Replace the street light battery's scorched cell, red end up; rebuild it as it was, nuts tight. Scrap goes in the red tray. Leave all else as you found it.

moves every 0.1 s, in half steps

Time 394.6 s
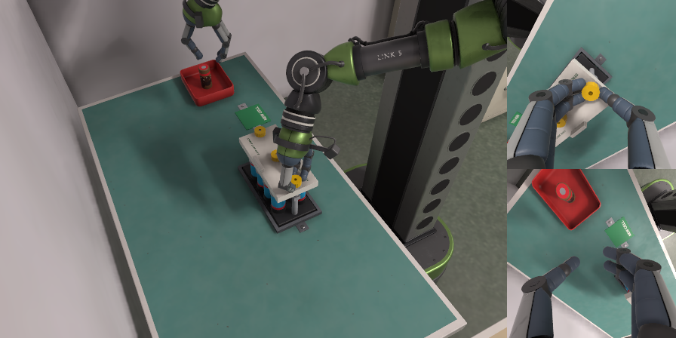C550 R462664484500600500599500488034t500474645i512525647m488525647e559586508 L510680395502600501445502416017t500518645i512483646m488485646e595589398

L500500502500640504500
L500500502500622504500
L500500502500606504500
L500498500500582506500
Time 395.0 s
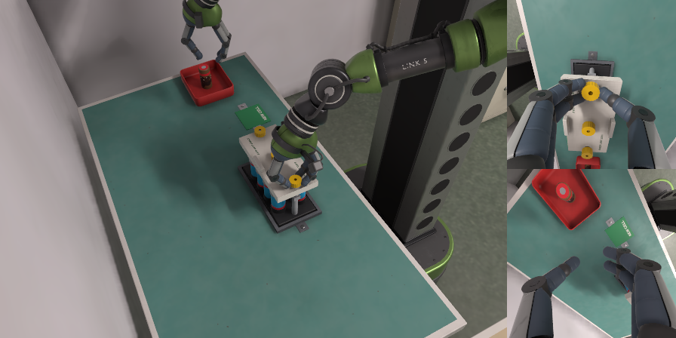C550 R462664484500600500599500488034t500474645i512525647m488525647e559586508 L510680395502600501408502461017t500518645i512483646m488485646e603588399

hold
L500498500500526504500
hold
hold
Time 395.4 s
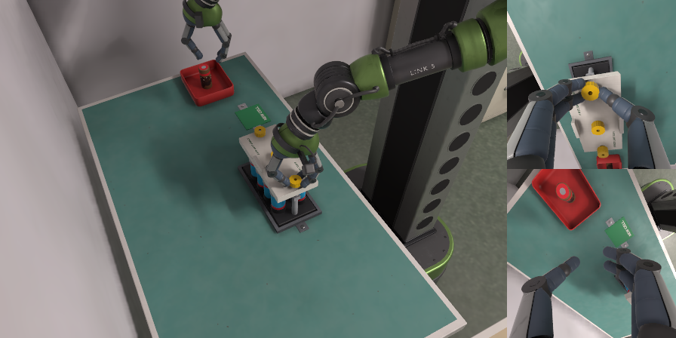C550 R462664484500600500599500488034t500474645i512525647m488525647e559586508 L509680395500600500402500482017t500517645i512483646m488484646e605587401

hold
hold
L502500500500476500500t500495499i500504499m500504499
L502500500500450500500t500501500i500501500m500501500
L502500500500422500500t500502500i500498500m500499500
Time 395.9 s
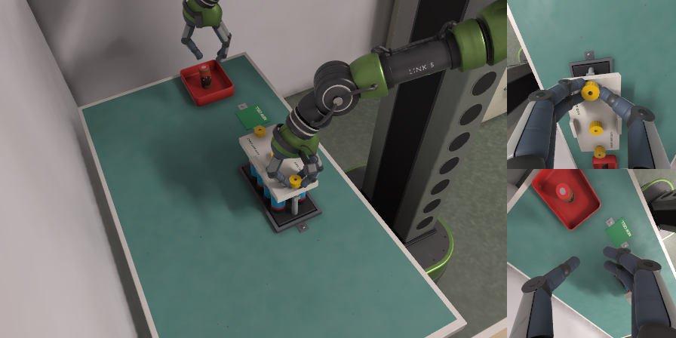C550 R462664484500600500599500488034t500474645i512525647m488525647e559586508 L510680395500600500403500478017t500518645i512483646m488484646e604587400

L502500498498404500500t500502500i500497500m500497500
L500500496498386502500t500503500i500495500m500496500
L498498496498366502500m500496500
L498498498498350502500t500501499i500498500
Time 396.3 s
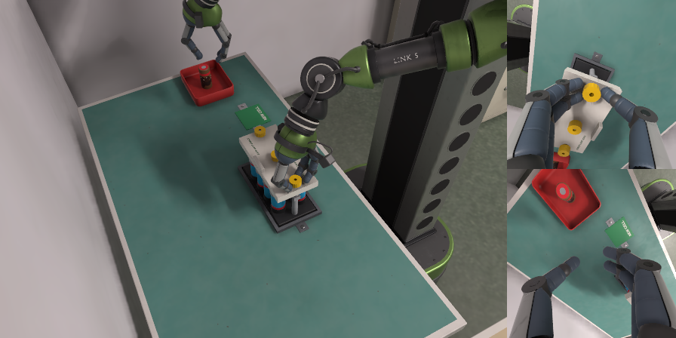C550 R462664484500600500599500488034t500474645i512525647m488525647e559586508 L510680394501600501432501427025t500522646i512479647m488481647e599588398

L498496500498340502500m500498500
L500498500498336500500m500498500
L502498500498336500500t500501500
L502498502498336498500t500501501
